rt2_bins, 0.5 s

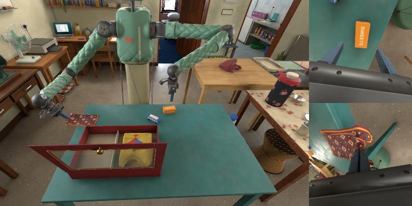R 698 -481 28, 0 61 -80, -10 -79 -60, 3. L 624 285 161, 0 0 -100, -100 0 0, 80. Base. Camera 1502 96 813, -77 6 -63, 5 100 3

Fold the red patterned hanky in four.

0 126 99 132 113 126 130 242 128 128 128 128 128 128 69 128 128 128
